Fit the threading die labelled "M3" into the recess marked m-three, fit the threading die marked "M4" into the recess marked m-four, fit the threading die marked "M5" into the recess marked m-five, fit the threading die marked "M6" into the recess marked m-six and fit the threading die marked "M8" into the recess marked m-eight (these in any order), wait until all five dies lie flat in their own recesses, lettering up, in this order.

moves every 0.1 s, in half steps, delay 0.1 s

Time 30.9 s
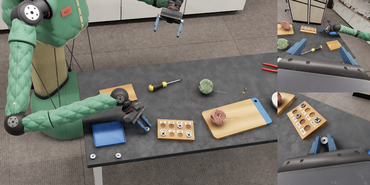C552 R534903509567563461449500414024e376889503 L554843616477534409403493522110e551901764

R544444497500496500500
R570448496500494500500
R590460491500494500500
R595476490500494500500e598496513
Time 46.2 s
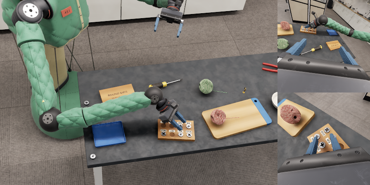C552 R574894509570564467457500410040e413887508 L554843616477534409403493522110e551901764

R391484460500514500500e416494477
R391486457500514500500e413490477
R391490457502514501500
R389492456502514501500
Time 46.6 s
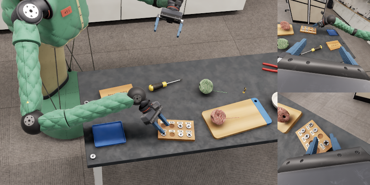C552 R554891502567563461449500414040e394884502 L554843616477534409403493522110e551901764

R389494458502514501500
R389494458500514500500
R389496458499516502500
R389496458499516502500e406466492
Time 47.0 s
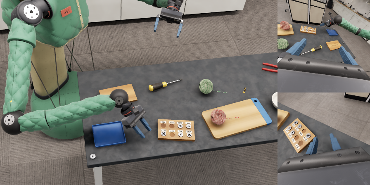C552 R529889492562564454440501420040e372880499 L554843616477534409403493522110e551901764

R391498460500514500500
R389500458500514500500
R390502461502514501500
R393504461502514501500
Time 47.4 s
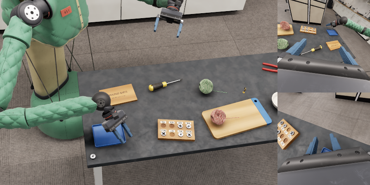C552 R506890483557564448432500427040e350872499 L554843616477534409403493522110e551901764

R393506461500514500500
R396508463499514502500
R406510466499512502500
R420512470502510501500
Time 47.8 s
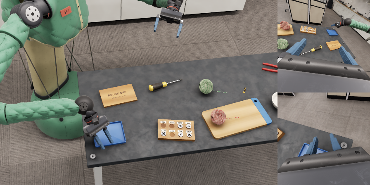C552 R484891475551564443425500434040e330860501 L554843616477534409403493522110e551901764

R440516480502508501500
R457516486500506500500
R476512493500504500500
R489506498
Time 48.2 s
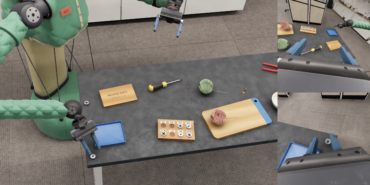C552 R471895470548564440421501438040e319850503 L554843616477534409403493522110e551901764

R496502502
hold
hold
hold
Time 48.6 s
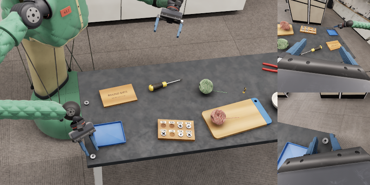C552 R469896470547565440421501439040e318849504 L554843616477534409403493522110e551901764

hold
hold
R503496507
hold
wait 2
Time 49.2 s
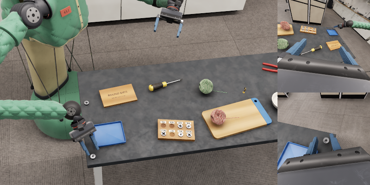C552 R470896470547565440421501439040e318849504 L554843616477534409403493522110e551901764

R500504500499502502497
R502514497
R505528496e516522496
R503532495
R501522498
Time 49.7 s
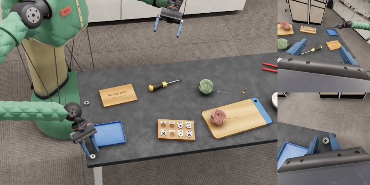C552 R471900469546565439420500440037e320851503 L554843616477534409403493522110e551901764

R499512502
hold
hold
R501496503498500499463
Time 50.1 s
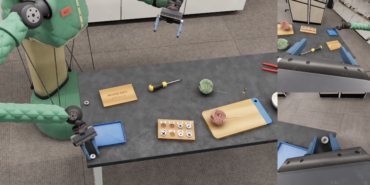C552 R471904469546565439420500440037e320852503 L554843616477534409403493522110e551901764

hold
R501498503500500500500
R499496502
hold
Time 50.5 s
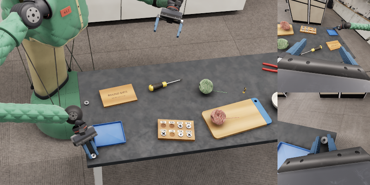C552 R471904469546565439420500440024e320853503 L554843616477534409403493522110e551901764

R501490503
R504482505500498500500
R521466515500494500500
R540456527500490500500
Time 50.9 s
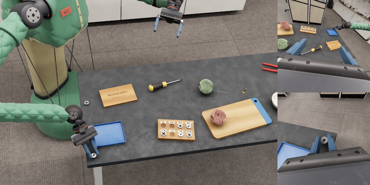C552 R472902469546565440421500439024e320852503 L554843616477534409403493522110e551901764

R566454542500488500500
R584460551498486499500
R595470555498484499500
R602476560500484500500e602566487
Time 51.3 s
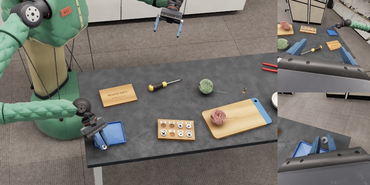C552 R486894477552565444427500432024e329860501 L554843616477534409403493522110e551901764

R599480560500484500500
R598484562498484499500
R599488560498484499500
R599490560500484500500
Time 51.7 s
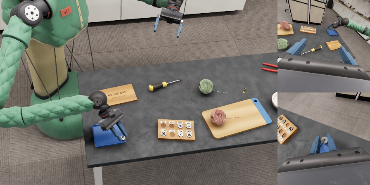C552 R507891489558565450435499424024e349872499 L554843616477534409403493522110e551901764

R601492561500484500500e610542504
R599494560500484500500e608536507
R601496561501484498500e608534512
R601500561501484498500e607532516
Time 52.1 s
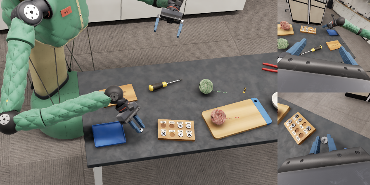C552 R528890501563565457444499417024e370880499 L554843616477534409403493522110e551901764

R597504559498484499500
R591504555498484499500
R577506547500486500500
R565506540501488498500
